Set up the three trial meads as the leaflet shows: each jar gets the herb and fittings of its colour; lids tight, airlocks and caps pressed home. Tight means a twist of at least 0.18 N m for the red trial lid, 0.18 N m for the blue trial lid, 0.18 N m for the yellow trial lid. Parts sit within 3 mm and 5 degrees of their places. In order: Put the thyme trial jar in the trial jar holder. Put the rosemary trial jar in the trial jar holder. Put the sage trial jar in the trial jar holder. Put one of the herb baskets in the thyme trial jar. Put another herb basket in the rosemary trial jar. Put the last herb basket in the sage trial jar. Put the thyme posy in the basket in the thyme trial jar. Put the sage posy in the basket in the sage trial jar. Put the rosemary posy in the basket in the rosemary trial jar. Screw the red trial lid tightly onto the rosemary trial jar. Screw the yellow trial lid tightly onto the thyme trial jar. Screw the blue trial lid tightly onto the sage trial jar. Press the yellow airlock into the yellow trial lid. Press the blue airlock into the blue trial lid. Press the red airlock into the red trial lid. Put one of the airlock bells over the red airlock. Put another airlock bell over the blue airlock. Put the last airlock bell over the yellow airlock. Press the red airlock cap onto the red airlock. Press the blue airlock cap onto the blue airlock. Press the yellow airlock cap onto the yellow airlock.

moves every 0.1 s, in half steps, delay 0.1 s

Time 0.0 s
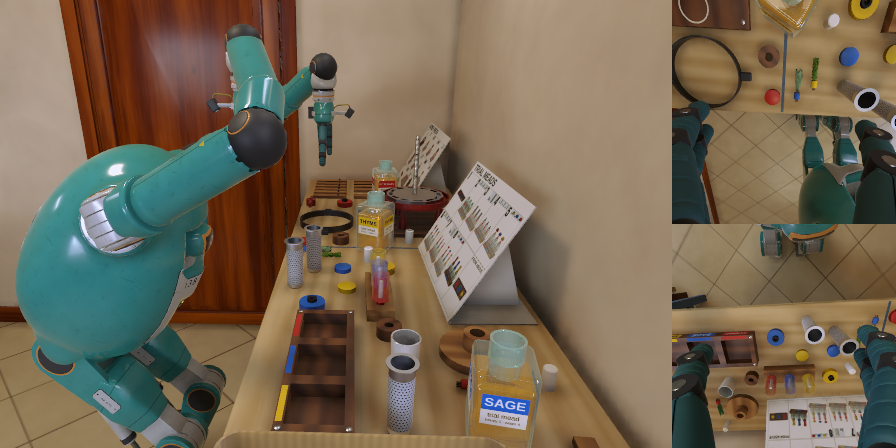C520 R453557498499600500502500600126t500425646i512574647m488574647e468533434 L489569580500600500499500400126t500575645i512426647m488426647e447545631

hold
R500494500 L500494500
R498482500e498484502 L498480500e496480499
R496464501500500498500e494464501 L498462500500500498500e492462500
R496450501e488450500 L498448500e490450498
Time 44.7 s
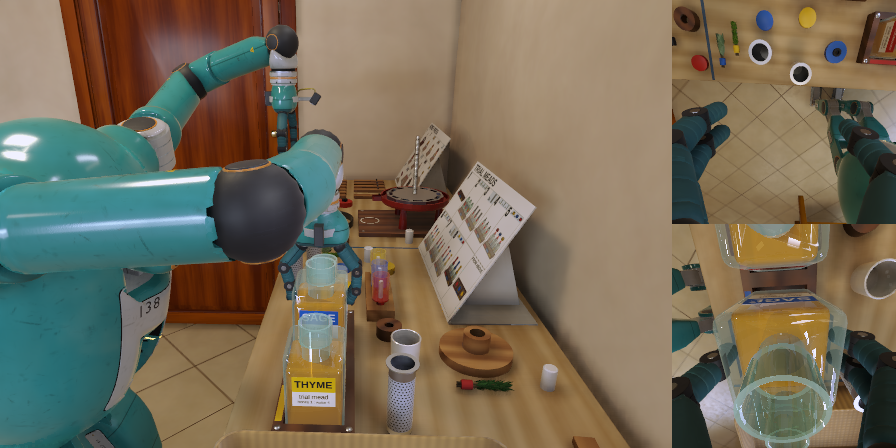C520 R492597428500600500600500498081t500449645i512547647m488547647e481536353 L468555525500600500499500400102t500560646i512442647m488442647e406519559

R497530505498498498500e503514507
R498538502e502520502
R498534500e502518500
R500522498e500512500
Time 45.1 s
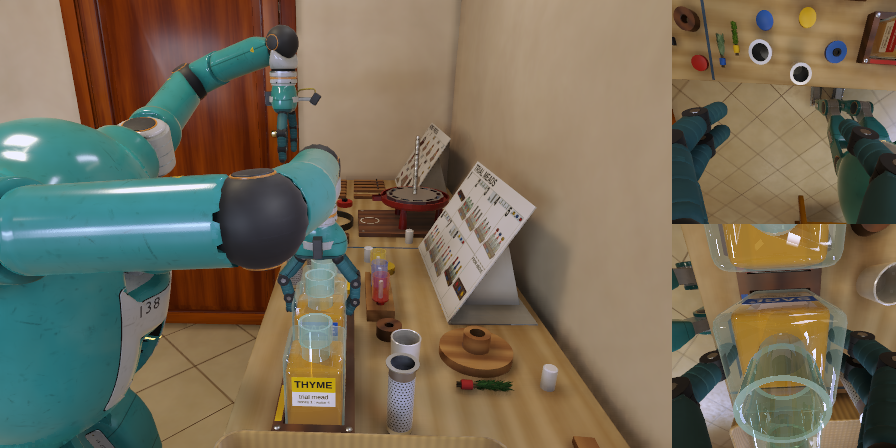C520 R491604429501600499600499499081t500449645i512547647m488547647e481539355 L468555526500600500499500400102t500560646i512442647m488442647e406519559

R500510500e500506500
R500502502e500502500
hold
hold
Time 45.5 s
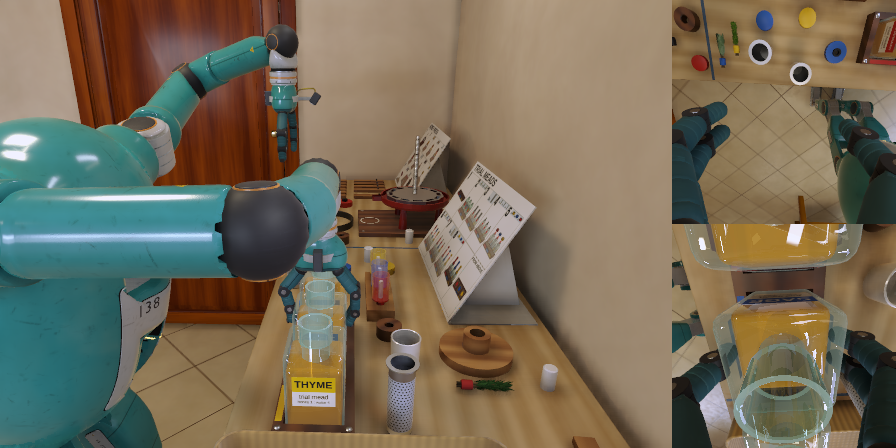C520 R492608429501600499600499499081t500449645i512548647m488547647e482542355 L468555525500600500499500400102t500560646i512442647m488442647e406519559

hold
R500494500
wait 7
R500500500t500526498i500479498m500479498
Rt500508500i500494500m500494500
Rt500499500i500501500m500501500
Rt500498500i500502500m500502500
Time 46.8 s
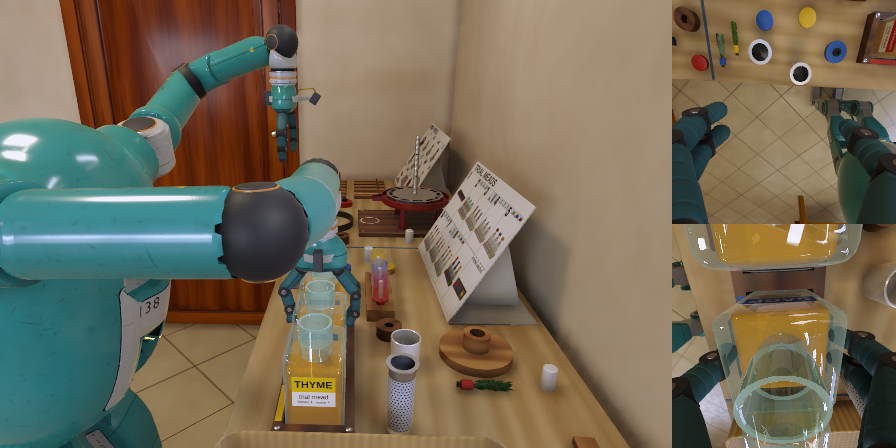C520 R492608429501600499600499499085t500447645i512549647m488549647e482542355 L468555525500600500499500400102t500560646i512442647m488442647e406519559

Rt500497500i500503500m500503500
Rt500496500i500504500m500504500
Rt500491500i500510500m500510500
Rt500494500i500508500m500508500
Rt500497500
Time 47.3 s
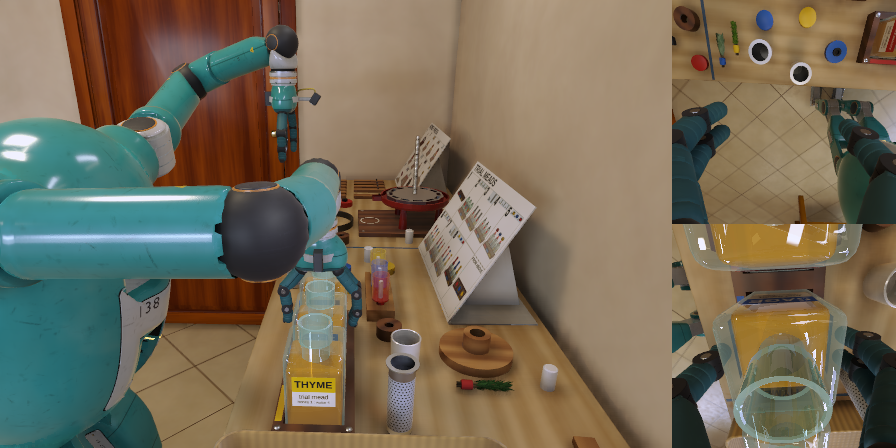C520 R492608429501600499600499499098t500441645i512556647m488555647e482542355 L468555525500600500499500400102t500560646i512442647m488442647e406519559

hold
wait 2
R500494500
R498474500 L500500500
R498450500
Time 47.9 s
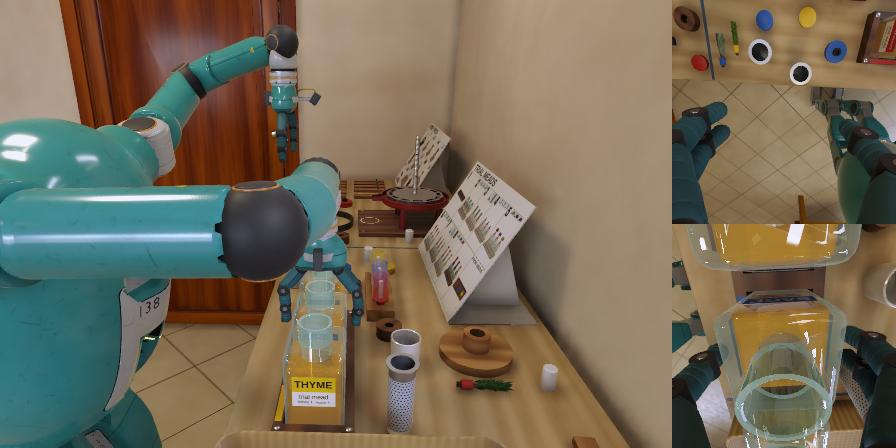C520 R492607429501600499600499499102t500440645i512559647m488558647e482542355 L468555525500600500499500400102t500560646i512442647m488442647e406519559

R500424500
R502408498500498500500
R510408490500490502500
R521428476500482502500
